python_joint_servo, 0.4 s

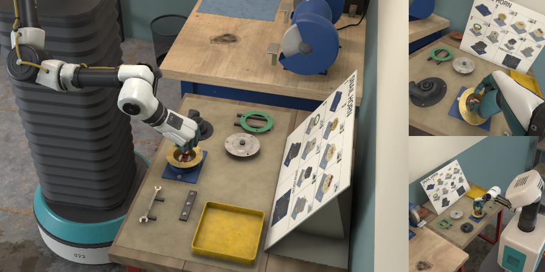R joints 9 42 88 56 -60 7, 486 -426 74, 0 32 -95, 99 -10 -3, 12, tips 16 28 124, 15 66 125, 7 45 71, -10 42 63, -22 39 57. Torso joints 450. Base. Camera 726 -1465 1010, -14 75 -65, 98 18 0
arm.servo_j([0.151, 0.726, 1.529, 0.972, -1.048, 0.130])
arm.gripper.move(0.012)
arm.move_thumb(0.016, 0.028, 0.124)
arm.move_index(0.015, 0.066, 0.125)
arm.move_middle(0.007, 0.045, 0.071)
arm.move_ring(-0.010, 0.042, 0.063)
arm.move_little(-0.022, 0.039, 0.057)
torso.move(0.450)
base.move(0.000, 0.000, 0.000)

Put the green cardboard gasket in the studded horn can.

arm.servo_j([0.313, 0.462, 1.483, 0.621, -1.159, 0.114])
arm.gripper.move(0.068)
arm.move_thumb(0.015, -0.012, 0.123)
arm.move_index(0.015, 0.105, 0.124)
arm.move_middle(0.006, 0.043, 0.074)
arm.move_ring(-0.010, 0.041, 0.065)
arm.move_little(-0.021, 0.039, 0.060)
